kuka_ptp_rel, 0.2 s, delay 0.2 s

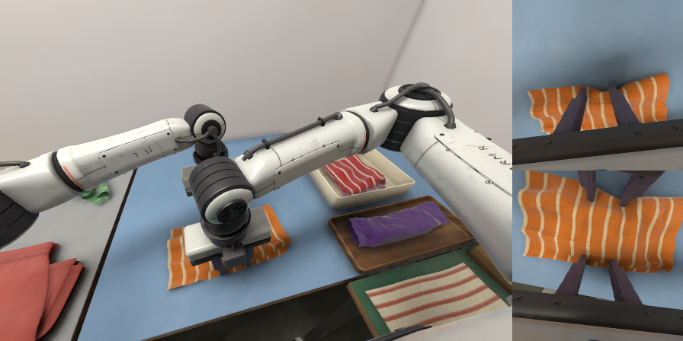R joints 94 18 -95 121 87 -85 101, 320 -19 17, 7 0 -100, 5 -100 0, 44. L joints 84 8 -84 80 -90 96 75, 439 -13 17, -12 0 -99, 5 -100 0, 44. Torso joints 220. Base. Head -15 42. Camera 151 -22 436, 72 -19 -67, -26 -97 0

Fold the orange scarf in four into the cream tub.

R: PTP_REL {A1 -0.07, A2 0.01, A3 -0.07, A4 -0.04, A5 -0.09, A6 0.05, A7 -0.05}
L: PTP_REL {A1 -0.09, A2 0.10, A3 -0.06, A4 0.24, A5 -0.05, A6 -0.08, A7 0.13}
